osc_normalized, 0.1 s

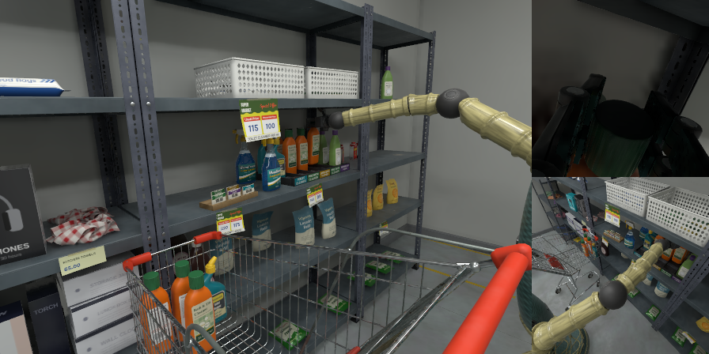R 1182 -387 652, 94 -33 -5, -33 -94 0, 38. Base. Camera 104 961 709, 72 -66 -21, -68 -73 -4

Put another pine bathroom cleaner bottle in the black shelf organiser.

[0.007, -0.003, -0.014, 0.003, 0.010, 0.000, 0.49, 0.000, 0.000, 0.000]
